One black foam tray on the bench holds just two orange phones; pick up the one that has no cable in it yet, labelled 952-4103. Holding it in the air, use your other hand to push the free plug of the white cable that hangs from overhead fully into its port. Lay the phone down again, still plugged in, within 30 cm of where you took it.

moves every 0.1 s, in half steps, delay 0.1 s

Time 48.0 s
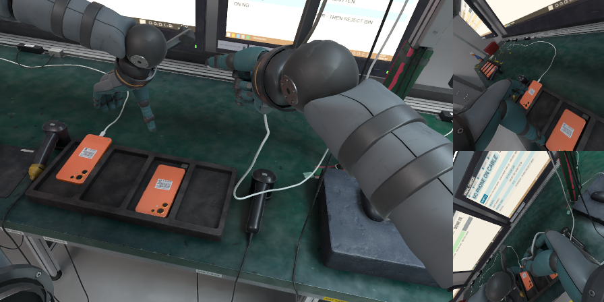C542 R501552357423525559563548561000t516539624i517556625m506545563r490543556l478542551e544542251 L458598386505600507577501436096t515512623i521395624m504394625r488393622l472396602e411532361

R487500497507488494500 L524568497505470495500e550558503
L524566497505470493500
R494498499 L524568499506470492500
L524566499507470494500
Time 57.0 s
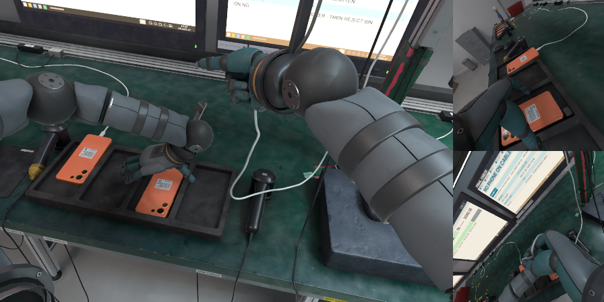C542 R498552356418526552558541570000t516540624i517556626m506545563r490543556l478542551e544543251 L471644387506598520598498480096t513529615i521407625m504357610r483359600l464385594e434571355

L498518500m500495497l499495495e508524488
L498516498m500496497l498495495e510520490
L498514498m500496497l498496495e508518490
L498512498m500496496l498496495e506516490
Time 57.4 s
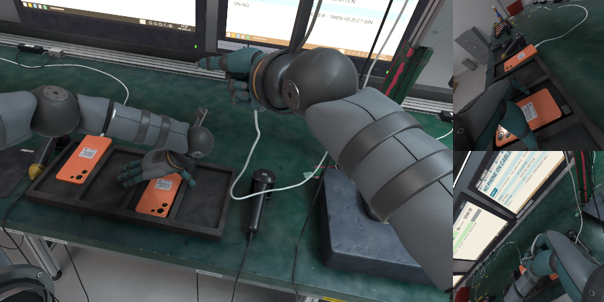C542 R498552356418526552558541570000t516540624i517556626m506545563r490543556l478542551e544543251 L472648387506598519598498480096t513529615i521407625m504350605r483355598l463379589e435576353

L496508499l499496495e506514492
L496506499e503512493
Li500501500
Li500501501
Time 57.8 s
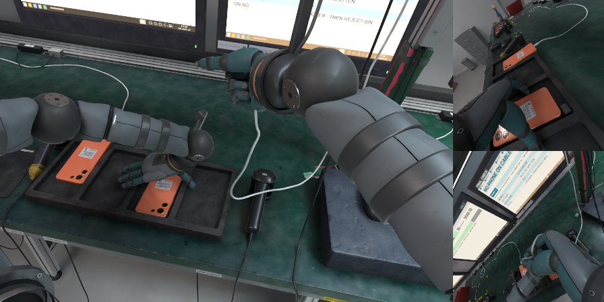C542 R498552356418526552558541571000t516540624i517556626m506545563r490543556l478542551e544543251 L472649387506598520598498480096t513529615i521408625m504347602r482355598l461375584e435578352

hold
Li500501501
hold
L500502498i500501500
L502502498i500500499
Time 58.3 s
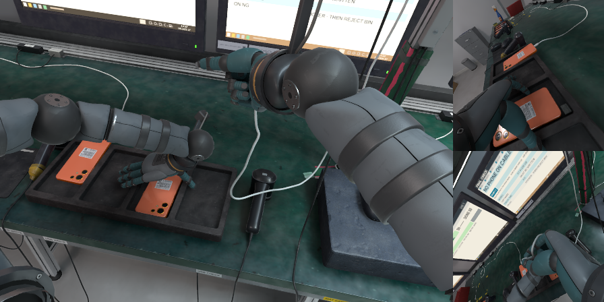C542 R498552356418526552558541571000t516540624i517556626m506545563r490543556l478542551e544543251 L472649387506598520598498480096t513529615i521408626m504347602r482355598l461375583e436578352

L503502495e508510492
L505500495i500501498e506512490
L503500497i500503499e506510490
L502498498i500505500e506508492
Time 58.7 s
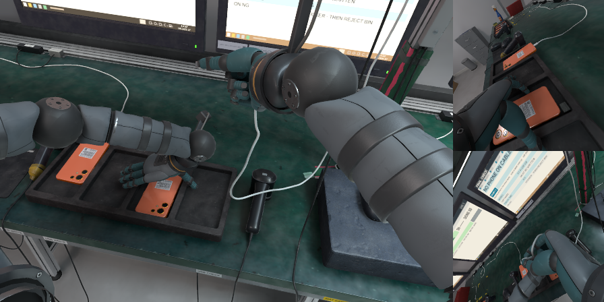C542 R498552356418526552558541570000t516540624i517556626m506545563r490543556l478542551e544543251 L473649387506598520598498480096t513529615i521406625m504347602r482355598l461375583e436580351

Li500505502
Li500507502
Li500508502
Li500507502
